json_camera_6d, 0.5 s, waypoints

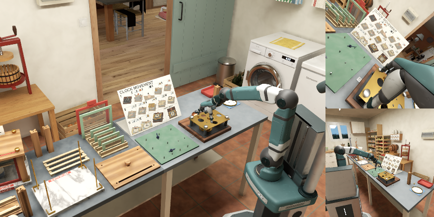R 256 52 1854, -3 85 53, -65 -42 63, 66, tips 15 -8 124, 15 103 125, 6 44 74. Base. Camera 1186, 3 -85 -53
{"arm": {"position": [0.256, 0.052, 1.854], "rotation": [-0.759, 0.327, -0.563, -0.650, -0.420, 0.633], "gripper": 0.066, "thumb": [0.015, -0.008, 0.124], "index": [0.015, 0.103, 0.125], "middle": [0.006, 0.044, 0.074]}, "base": [0.000, 0.000, 0.000]}

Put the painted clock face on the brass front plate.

{"arm": {"position": [0.313, 0.011, 1.934], "rotation": [-0.878, 0.227, -0.421, -0.477, -0.477, 0.738], "gripper": 0.031, "thumb": [0.016, 0.016, 0.108], "index": [0.016, 0.077, 0.108], "middle": [0.006, 0.044, 0.074]}, "base": [0.000, 0.000, -0.001]}
